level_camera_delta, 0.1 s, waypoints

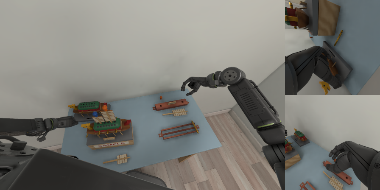R 222 463 381, -45 87 -22, -42 0 91, 22, tips 13 22 104, 20 57 106, 5 57 105, -8 33 56, -18 33 50. L -463 703 328, -24 76 60, -97 -23 -10, 34, tips 13 -6 95, 13 -68 92, 6 -37 62, -8 -34 56, -17 -33 50. Base. Head 15 52. Camera 789, 0 79 61, 100 0 0

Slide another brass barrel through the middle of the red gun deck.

R500500500500500500499t501499500i500501500r500500500l500500500 L517501492494497513491t501493495i501508499m500500500r500500500l500500500 B500500500 E502500
